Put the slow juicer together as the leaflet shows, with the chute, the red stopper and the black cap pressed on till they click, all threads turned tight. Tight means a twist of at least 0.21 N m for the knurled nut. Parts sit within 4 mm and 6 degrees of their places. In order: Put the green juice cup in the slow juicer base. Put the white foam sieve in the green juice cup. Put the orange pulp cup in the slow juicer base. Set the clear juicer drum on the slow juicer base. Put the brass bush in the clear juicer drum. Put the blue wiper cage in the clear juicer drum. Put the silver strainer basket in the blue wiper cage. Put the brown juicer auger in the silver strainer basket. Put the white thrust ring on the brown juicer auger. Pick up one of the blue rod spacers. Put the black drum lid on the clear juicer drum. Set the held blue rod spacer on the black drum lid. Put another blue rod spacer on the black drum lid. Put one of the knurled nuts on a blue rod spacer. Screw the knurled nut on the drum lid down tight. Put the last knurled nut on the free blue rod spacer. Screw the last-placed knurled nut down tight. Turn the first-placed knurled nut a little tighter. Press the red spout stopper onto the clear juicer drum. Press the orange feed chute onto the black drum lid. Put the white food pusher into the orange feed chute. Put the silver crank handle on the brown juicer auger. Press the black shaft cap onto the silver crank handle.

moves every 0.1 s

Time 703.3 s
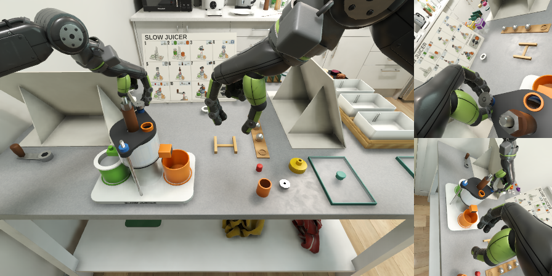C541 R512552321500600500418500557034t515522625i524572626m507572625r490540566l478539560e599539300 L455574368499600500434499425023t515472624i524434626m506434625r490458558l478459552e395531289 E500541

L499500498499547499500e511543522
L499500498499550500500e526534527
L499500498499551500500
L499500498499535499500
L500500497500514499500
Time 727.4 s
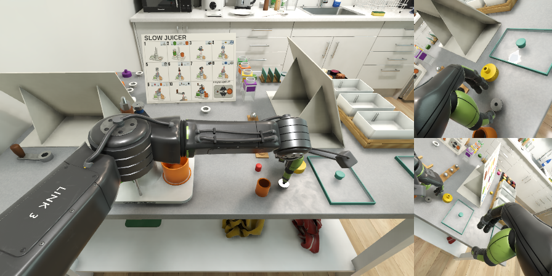C541 R606549300501600499499501600034t515522625i524572626m507572625r490540566l478539560e635552231 L557612342503600498449500414041t514481624i524426626m506425625r490460566l478461559e466557311 E500541

hold
L499502499t501502501i500498500m501498500
L499509498e504510499
L499517499t500501500e504519498
L499521499e504523497
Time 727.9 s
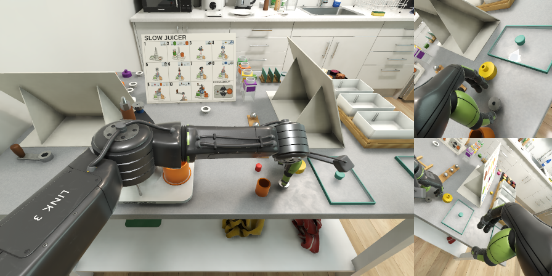C541 R606549300501600499499501600034t515522625i524572626m507572625r490540566l478539560e635552231 L557616342503600498449499414044t515483625i524424626m507423625r490460566l478461559e467561310 E500541

L499521499e504519497
L500519499e504515497
L499516500501499501500e504515496
R499498498 L499509499
L499502499500500500500
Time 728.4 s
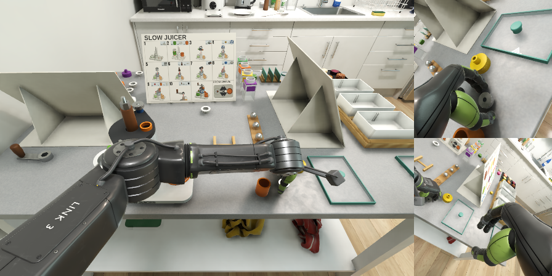C541 R606548300501600499499501600034t515522625i524572626m507572625r490540566l478539560e635552231 L557625342502600498450499413044t515483624i524424626m507423625r490460566l478461559e468569309 E500541

L499499499
hold
Lt500495500i500506500m500505500
hold
Lt500495500i500506500m500505500
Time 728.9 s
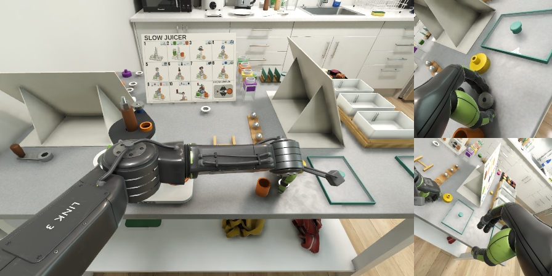C541 R606548300501600499499501600034t515522625i524572626m507572625r490540566l478539560e635552231 L558625342502600498450499413036t515479624i524429626m507428625r490460566l478461559e468570309 E500541

Lt500496500i500506500m500505500
Lt500496500i500506500m500505500
Lt500496500i500506500m500505500
Lt500496500i500506500m500505500
Lt500501500m500505500
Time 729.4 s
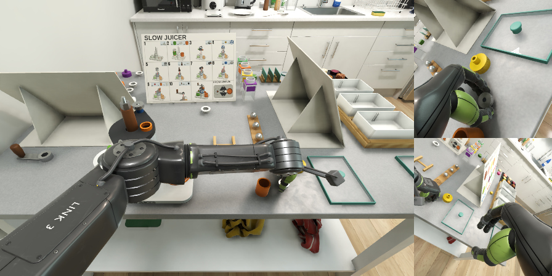C541 R606548300501600499499501600034t515522625i524572626m507572625r490540566l478539560e635552231 L558625342502600498450499413025t515475625i524436626m507434625r490460566l478461559e468570309 E500541

Lt500501500i499501499m500505500
Lt500495499i499504499m499501499
Lt501489498i499505499m499501499r500500498l501500498
Lt501489498r500500497
Lm500502499l501499497
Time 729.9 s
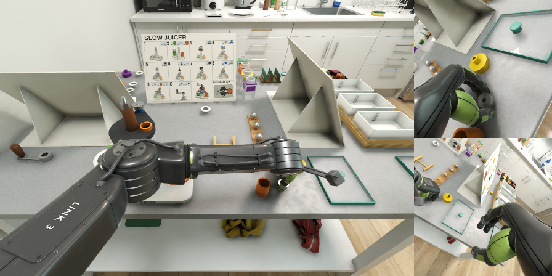C541 R606548300501600499499501600034t515522625i524572626m507572625r490540566l478539560e635552231 L558625342502600498450499413023t514474624i524437626m506435625r490460564l479461557e468570309 E500541

Lm500503499r500500497
Lt501494499m500502500r500500497l500500498
Li500504499l500500498
Lm500502499r499499498l500499498
L499495499
L499482499
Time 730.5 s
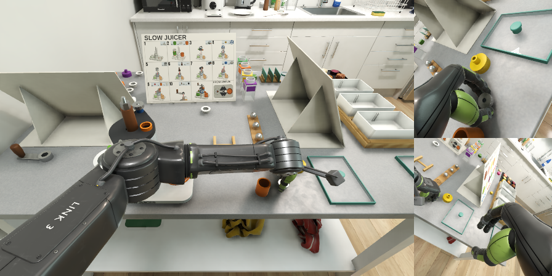C541 R606548300501600499499501600034t515522625i524572626m507572625r490540566l478539560e635552231 L558625342502600498450499413023t514474624i525438626m506436625r490459560l479459554e467569309 E500541

L499467499
L499455499
R494499500500499500500 L497449499
R481499503500495500500 L492448498e496467504
R467499506500490500500e500499506 L483451498e486460505
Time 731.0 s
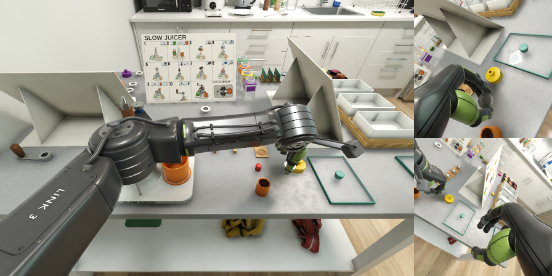C541 R602549301501600499496501600034t515522625i524572626m507572625r490540566l478539560e635551233 L556602342502600498450499413023t514474624i525438626m506436625r490459560l479459554e465557311 E500541

R455500509500487500500e500494525 L471457497t501493499e475470505
R447501511500485500500e498494536 L461464496t501492498i499505498r500499499e467485505
R444500512500484500500e495492539 L455471496t501491498m500503499
R445500512500485500500 L453475495r500499498l500500499
R446501511500485500500 L452478494
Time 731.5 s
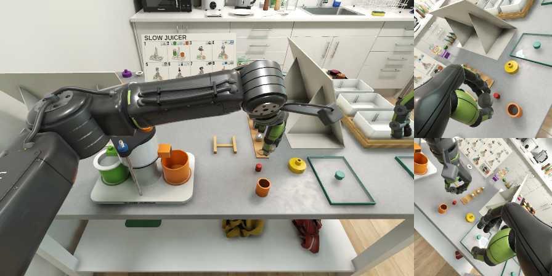C541 R576550307501600499469501595034t515522625i524572626m507572625r490540566l478539560e633547252 L536584340502600499450500413022t514474624i525438626m506435625r490458559l478459553e446547313 E500541

R447502510500484500500 L451478494
R446501511500484501500 L451478494
R446501511500484501500 L451478494e458491491
R446501511501485500500e476491542 L451479495e458491488
R446501511501485500500e473491540 L450480495
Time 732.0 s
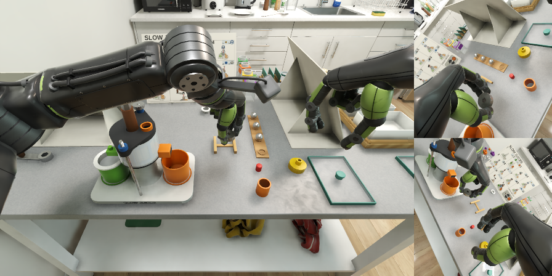C541 R547551313502600499443502582034t515522625i524572626m507572625r490540566l478539560e622542277 L510573337502600498450500413022t514474624i525438626m506435625r490458558l478459553e422543309 E500541

R446500511501484501500 L450482494
R446501511500484501500 L449486494
R448501511500485500500 L448490494
R452501510500486500500 L448494494
R461501507501489501500 L448497494
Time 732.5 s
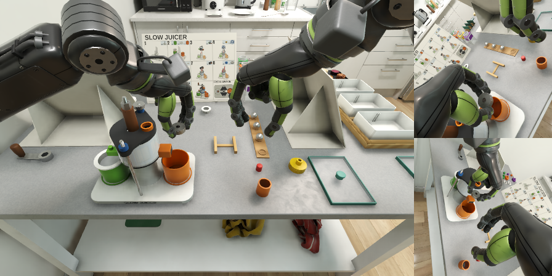C541 R519552320502600499422502562034t515522625i524572626m507572625r490540566l478539560e603539297 L483566334502600498450500413022t514474624i525438626m506435625r490458558l478459553e400545297 E500541

R474500504501493501500 L448500494
R488500502 L450502494e464506465
L455502494
L465501495
L477501497
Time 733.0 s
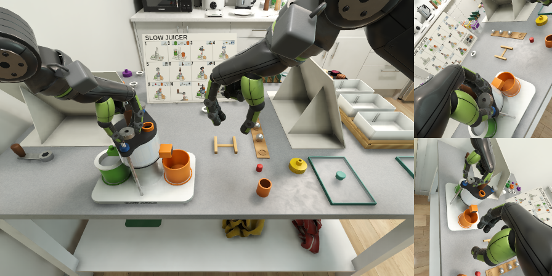C541 R512552322501600500418501557034t515522625i524572626m507572625r490540566l478539560e598539301 L458568331502600498450500413022t514474624i525438626m506435625r490458558l478459553e382549279 E500541

R502499499500499500500 L489500499
hold
hold
Lt503492498i498505499
hold
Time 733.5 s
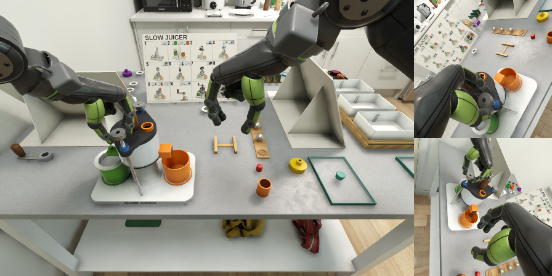C541 R512552322501600500417501556034t515522625i524572626m507572625r490540566l478539560e598539301 L455568331502600498450499413022t514474624i524438626m506435625r490458558l478459553e381549277 E500541

hold
R502499499 L502499498
Lt500492498
R502499498 L502499499
hold
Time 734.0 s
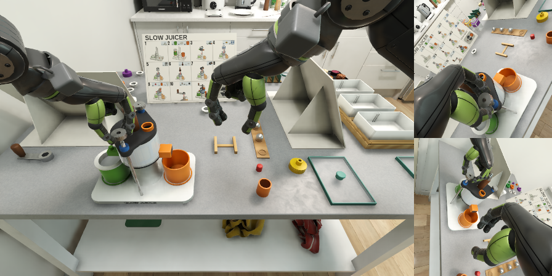C541 R513552321501600500417501556034t515522625i524572626m507572625r490540566l478539560e599539300 L456568331502600498450499413022t515474624i523437626m506436625r490458558l478459553e381549277 E500541

hold
L500501499
L500503499499500501500
L501505499
L501505499
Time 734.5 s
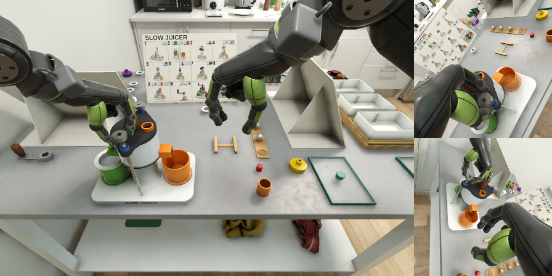C541 R513552321501600500417501556034t515522625i524572626m507572625r490540566l478539560e599539300 L456570331501600497450498414022t515474624i523437626m506436625r490458558l478459553e381550278 E500541

L501505498
L500505498
L500505499
L501505499
hold
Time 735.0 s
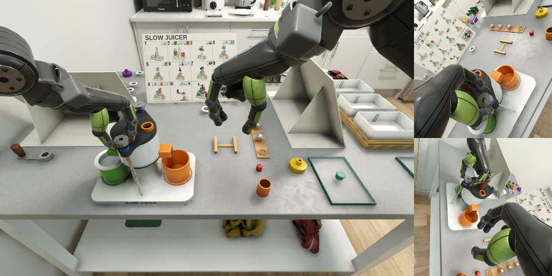C541 R513552321501600500417501556034t515522625i524572626m507572625r490540566l478539560e599539300 L456573331501600497450498414022t515473624i523437626m506435625r490458558l478459553e380551277 E500541

hold
hold
L500499498502506501500
L499499498503514502500t500493499
L499499498502530502500
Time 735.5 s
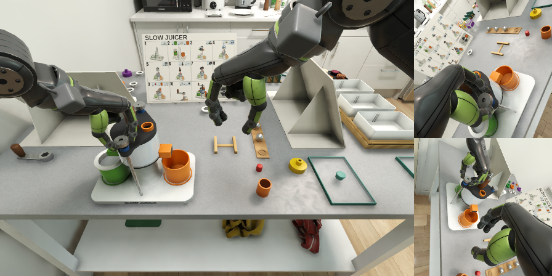C541 R513552321501600500417501556034t515522625i524572626m507572625r490540566l478539560e599539300 L455573331500600499442499419022t515473624i523437626m506435625r490458558l478459553e380552276 E500541

L499499499500545501500
L499499500500553500500
L499499500500555500500
L500499500500556500500
L500499500500554499500e528502532
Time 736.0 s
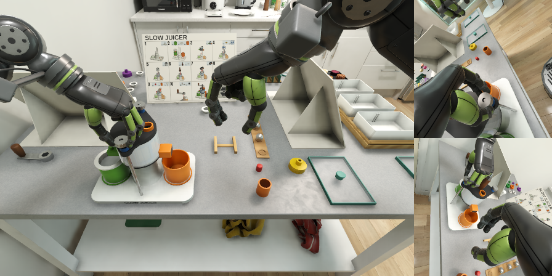C541 R513552321501600500417501556034t515522625i524572626m507572625r490540566l478539560e599539301 L455573331499600500400499499022t516473624i524437626m506435625r490458558l478459553e386556285 E500541

L500499500500536499500t498493498
L500498500500514500500
hold
hold
Lt498495499i500505499m500503499
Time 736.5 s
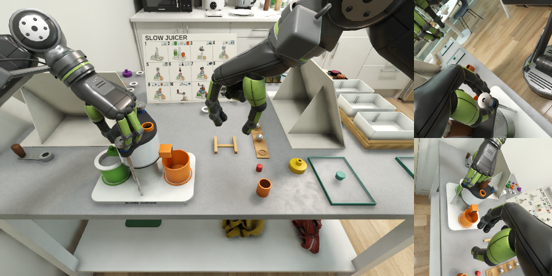C541 R513553321501600500417501556034t515522625i524572626m507572625r490540566l478539560e599540300 L455573331500600500405500531022t515473624i524437626m506435625r490458558l478459553e391557290 E500541

Lt500498500i500502500m500501500
L501498500500497500500t500501500i500499500m500499500
L501499500500493500500t500503500i499497500m500497500
L500499500500487500500t500505500i499495500m500495500
L500499499500480501500t500508500i500488499m500492500r500500502l500501502
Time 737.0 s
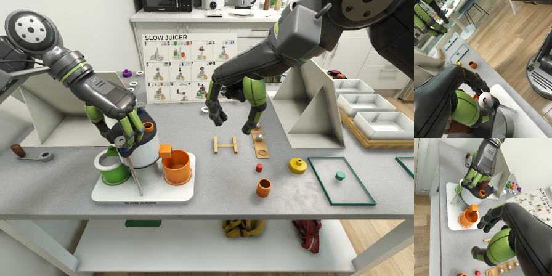C541 R513553321501600500417501556034t515522625i524572626m507572625r490540566l478539560e599540300 L455573331500600499402500520029t515477624i523433626m506432625r490458558l478459553e390557289 E500541

L500499498501466501500t500504500i500488498l501502503
L500499498501453500500i500495499r500503504l501502503e476492472
L501498498501448499500r500502504l501501503
L501498498500448499500i500503501
L502498498500448500500i500502500r500500502l500500502
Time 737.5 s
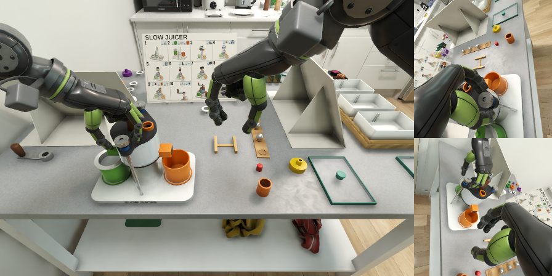C541 R513552321501600500417501556034t515522625i524572626m507572625r490540566l478539560e599539301 L455573331499600499418499442040t515481624i523425625m506426625r490460563l479462557e380553277 E500541

L502499499500448500500r500500502
L502499499501447500500r500500502l500500501
L501499499501446500500r500500502l500500501
L502498499500445500500e524482530
L502498499500445500500e530469530
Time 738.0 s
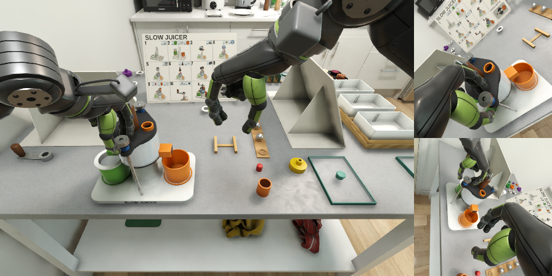C541 R513552321501600500417501556034t515522625i524572626m507572625r490540566l478539560e599539301 L455573331499600499494499400040t515481624i523426625m506426625r490460566l478462559e386546284 E500541

L502499499500446501500l501499501e535455525
R501499499 L501499499499445501500e539447519
L501498499499445501500e543445513
L500498499500445501500e545448507
L500498499500445501500e546452502
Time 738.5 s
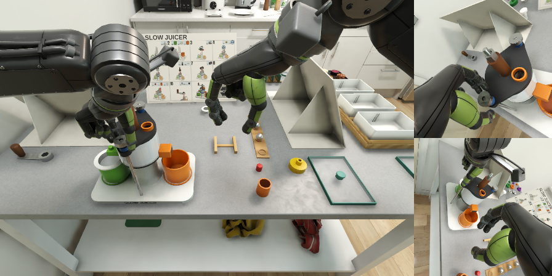C541 R513552321501600500417501556034t515522625i524572626m507572625r490540566l478539560e598539300 L455573331500600499587500451040t515481624i523426625m506426625r490460566l479461560e406520293 E500541

L500498499500445500500e547457498
L500498500500446500500e547463496
L500498500500447500500e543473496
L500498499500464500500
L500499499500486500500e510497501
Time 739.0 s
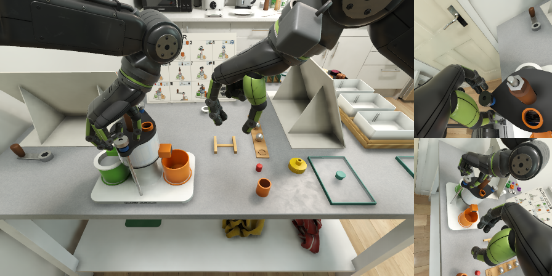C541 R513552321501600500417501556034t515522625i524572626m507572625r490540566l478539560e598539300 L455572331499600499591501540040t515481624i523426625m506426625r490460566l479461560e427503291 E500541

hold
hold
hold
hold
L499499499
L498500499
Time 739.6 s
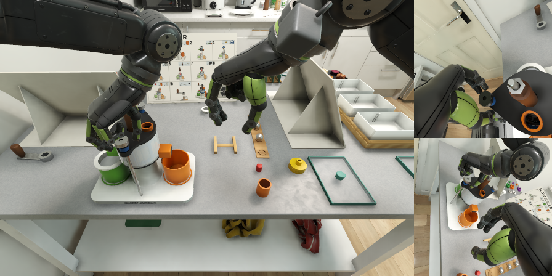C541 R513552321501600500417501556034t515522625i524572626m507572625r490540566l478539560e598539300 L455573331500600499591501542040t515481624i523426625m506426625r490460566l479461560e428503291 E500541

hold
hold
hold
Lt500495500i500504500m500505500
hold
Lt500495500i500504500m500505500
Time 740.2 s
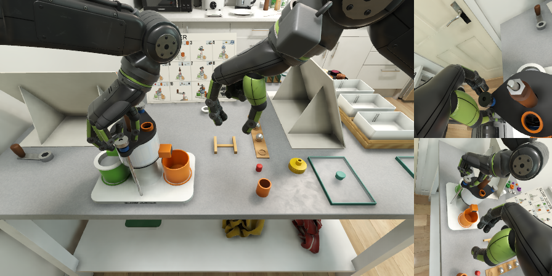C541 R513552321501600500417501556034t515522625i524572626m507572625r490540566l478539560e598539300 L455573331500600499591501542032t515477624i523430625m506430625r490460566l479461560e428503291 E500541

Lt500496500i500504500m500505500
Lt500496500i500504500m500505500
Lt500496500i500504500m500505500
Lt500495500i500505500m500501500
Lt500497499i500501500m500502499
Lt500493498i500502499m500504498r500499498l500500498
Lt500494498r500500497
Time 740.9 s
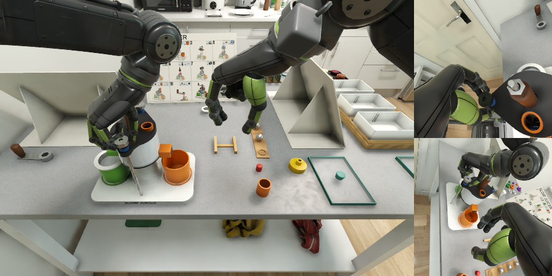C541 R513552321501600500417501556034t515522625i524572626m507572625r490540566l478539560e598539300 L455573331500600499591501542023t515472624i524434625m506434626r490460565l479461559e428503292 E500541

L500499499500503500500t500493498i500504499m500505498r500500497l500500497
L500499499500510500500r500500497
L500499498500521500500m500505499r500500497l501500498
L500499498500538500500t500493499r500500497l501499498
L500499499500551500500e476494484
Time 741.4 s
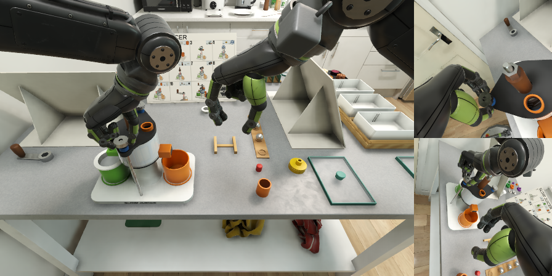C541 R513552321501600500417501556034t515522625i524572626m507572625r490540566l478539560e598539300 L455573331499600498600501500023t516472624i524434625m506435626r490460561l479460555e424502289 E500541

L500499499500556499500i499504499r500499498l500500498
L500499498500557499500r500499498l500500498
L500499499500556500500m500505498e455509479
L500499499501556500500r500499499l500499499
L500499498500556500500e449524475
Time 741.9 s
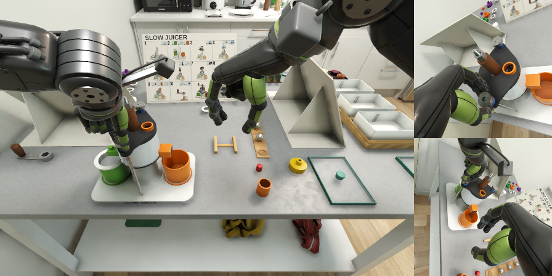C541 R513552321501600500417501556034t515522625i524572626m507572625r490540566l478539560e599539300 L455573331499600499549499413023t516472625i524435625m506435626r490459558l479459553e403505278 E500541

L500499498500555500500
L500499499500553500500t500492498r499499499e457533476
L500499499500550499500
L501499499500547499500
L501499499501544500500
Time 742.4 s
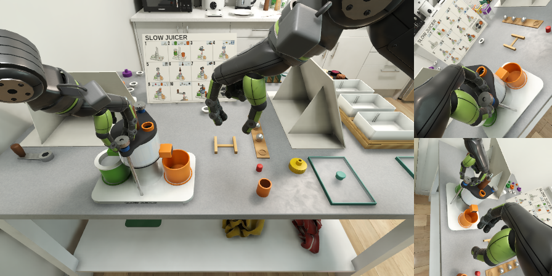C541 R513552321501600500417501556034t515522625i524572626m507572625r490540566l478539560e599539300 L455573331499600499458498409023t516472625i524435625m506435626r490458558l478459553e382522267 E500541

L501499499501544500500e488528500
L501499499500545500500e492535510
L500499499500546500500e499538520
L500500499500549500500e506533526
L500499499500554500500
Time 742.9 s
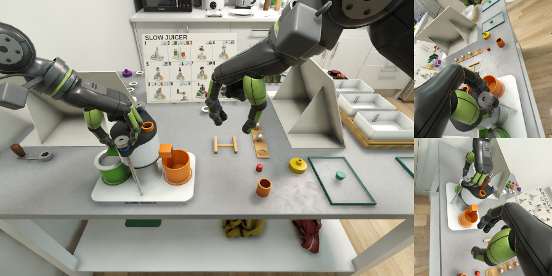C541 R513552321501600500417501556034t515522625i524572626m507572625r490540566l478539560e599539300 L455573331499600499403499474023t516472624i524434625m506435626r490458557l478459553e380539274 E500541

L501499499500557500500
L501499499500555500500
L501499499500536500500e520500523
hold
L500499498501502500500
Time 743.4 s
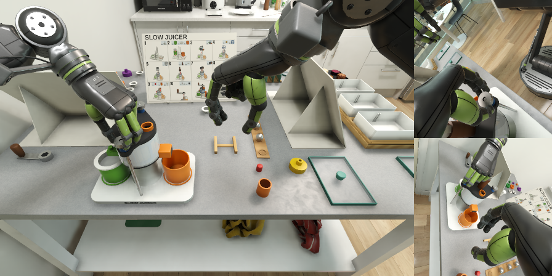C541 R513552321501600500417501556034t515522625i524572626m507572625r490540566l478539560e599539300 L455573331500600499407500537023t516473624i524435625m506435625r490458557l478459553e389542287 E500541

hold
hold
Lt499494498i499503499m500503499
L501499499500499501500t500498500i500501500m500501500
L501499499500497501500t500501500i500499500m500499500
L500499499500494500500t500503500i500497500m500497500
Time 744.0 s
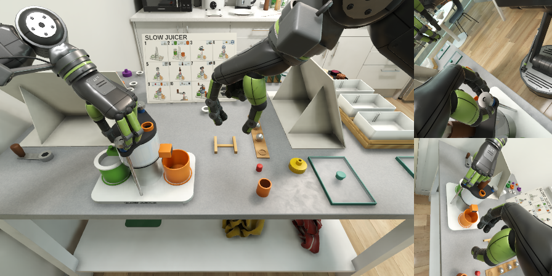C541 R513552321501600500417501556034t515522625i524572626m507572625r490540566l478539560e599539300 L455573331499600500407499535025t516474625i524434625m506434626r490458557l478459553e389542287 E500541

L500499499500488500500t500504500i500495500m500495500
L501499498500480500500t500507500i500492500m500491500r500500502l500500502
L501499498500465500500t500505500i500495500m500494500r500500504
L500499498501452500500t499503500r500501504l501502503e478495469
L500498498501449500500r500500504l501502503
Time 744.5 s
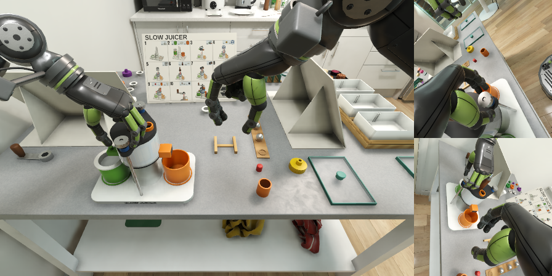C541 R513552321501600500417501556034t515522625i524572626m507572625r490540566l478539560e599539300 L455574331498600499401498484039t516480625i524427625m506426626r490458561l478460555e382541277 E500541

L501498498501450500500r500500502l500500503
L502499499500452499500r500500502l500500503
L502498499500453499500r500500502e498487491
L501499499500453500500
L502499499500453500500r500501501
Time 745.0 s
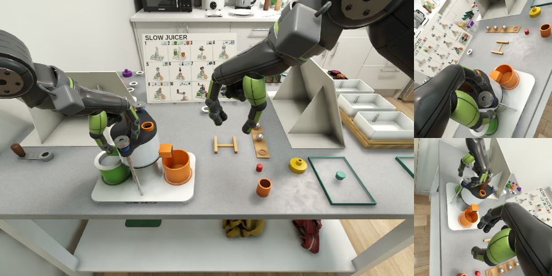C541 R513552322501600500417501556034t515522625i524572626m507572625r490540566l478539560e599539301 L455573331499600499451498413040t515481625i524427625m506426626r490458565l478461559e379535270 E500541

L502499499500452500500r500501501
L501498499500448501500e527472525
L501498500500445501500
L502499500500444501500
L502500499500444501500e547468528
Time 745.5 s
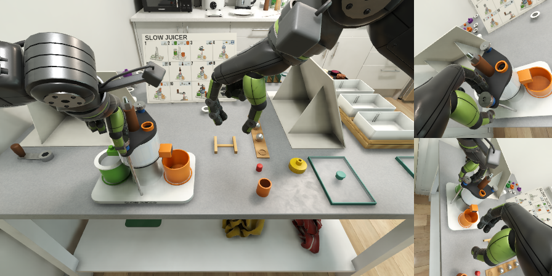C541 R513552322501600500417501556034t515522625i524572626m507572625r490540566l478539560e599539301 L455573331500600499545499411040t515481625i524427625m506426626r490459565l478461559e394523284 E500541

L502500498499445501500e553457517
L501498499499444501500e555455509
L500497499500444501500e553466507
L500498499500444501500e547479507
L500499499500444500500e538490509
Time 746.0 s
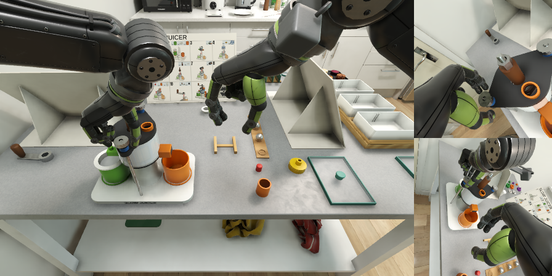C541 R513552321501600500417501556034t515522625i524572626m507572625r490540566l478539560e598539300 L455573331499600499600501494040t515481625i524427625m506426626r490459565l478461559e420504290 E500541

L499499500500448500500e529497509
L499499500500468500500
hold
hold
hold
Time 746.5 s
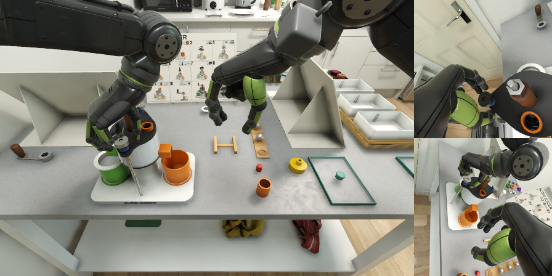C541 R513552321501600500417501556034t515522625i524572626m507572625r490540566l478539560e598539300 L455573331499600499591501542040t515481625i524427625m506426626r490459565l478461559e428503292 E500541

Lt500494500i500505500m500506500
L500499499500500500500
Lt500495500i500505500m500506500
Lt500495500i500505500m500506500
Lt500495500i500505500m500506500
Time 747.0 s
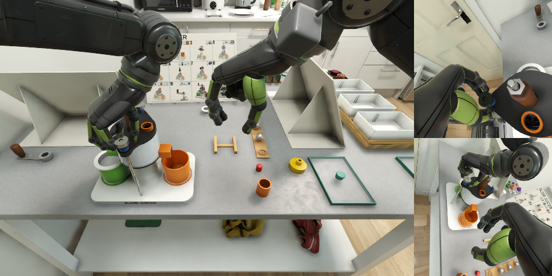C541 R513552321501600500417501556034t515522625i524572626m507572625r490540566l478539560e598539300 L455573331499600499591501542028t515475625i524432625m506432626r490459565l478461559e428503292 E500541

Lt500495500i500505500m500501500
Lt500497499i500501500m500502499
Lt500493498i499502499m500504498r500500498l501500499
L500500499500501500500t500492498i499503499m500505498r500500497l501500497
L500500499500508500500i499505499m500506498
L500499499500517500500t501492498r500500497l500500497
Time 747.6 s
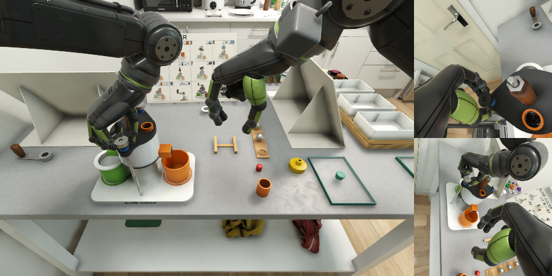C541 R513552321501600500417501556034t515522625i524572626m507572625r490540566l478539560e598539300 L455573331499600499594501534023t515472624i524434626m506435626r490459563l479461556e427503292 E500541

L500499499500533500500r500500497e490494490
L500499499500549499500t500492498l500499498
L500499499500556499500r500499497l501499498
L500499499500556500500e464500481
L500500499500556500500l500499498
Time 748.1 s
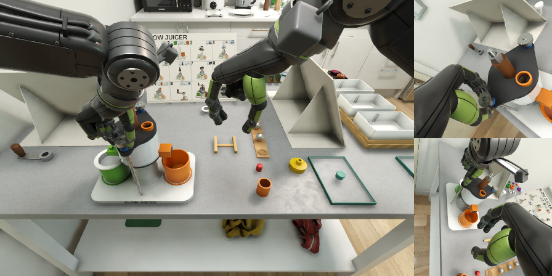C541 R513552321501600500417501556034t515522625i524572626m507572625r490540566l478539560e598539301 L455573331499600498584500445023t515472624i524434626m506435626r490459559l479460553e415501284 E500541

L500500499500556500500e452513477
L500499499500556499500r500499499
L500499498500556500500
L501500498501554500500e455533476
L501500498500551500500
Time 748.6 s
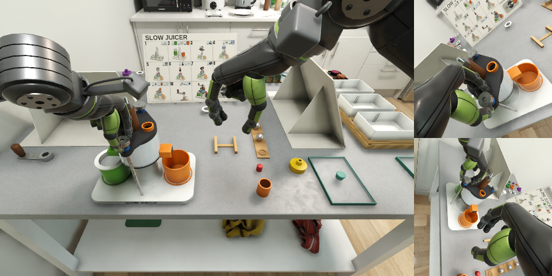C541 R513552322501600500417501556034t515522625i524572626m507572625r490540566l478539560e599540300 L455574331499600499496499400023t515473624i524435626m506435626r490458558l478459552e389514271 E500541

L501499498500547500500
L501500499500545499500
L501500499500544499500
L501499499500544500500e492532508
L501499499500545500500e497536517
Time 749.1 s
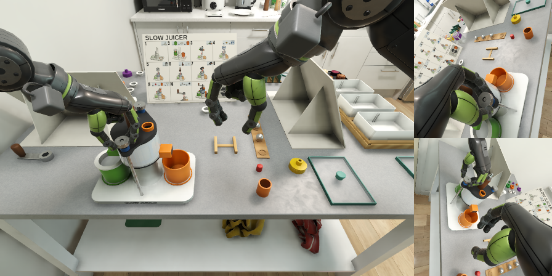C541 R513552321501600500417501556034t515522625i524572626m507572625r490540566l478539560e599539301 L455573331499600499423499436023t515473624i523435626m506435625r490458558l478459552e379531268 E500541

L500500499500549500500e503537524
L500500499500553500500
L500500499500556500500
L501499499501557500500
L501499499501542500500
